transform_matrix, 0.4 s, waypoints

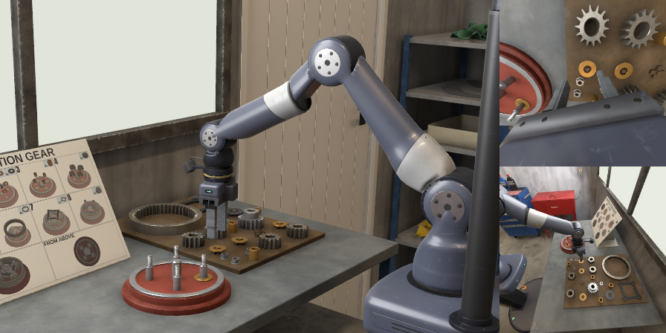R 597 91 74, 0 1 -100, 34 -94 -1, 54. Base. Camera -532 1415 673, 60 -76 -25, -78 -62 2
matrix: 0.942 0.336 -0.001 0.597 0.336 -0.942 0.006 0.091 0.001 -0.006 -1.000 0.074; gripper: 0.054
base: 0.000 0.000 0.000

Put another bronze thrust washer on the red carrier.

matrix: 0.948 0.318 0.001 0.603 0.318 -0.948 0.005 0.081 0.003 -0.005 -1.000 0.055
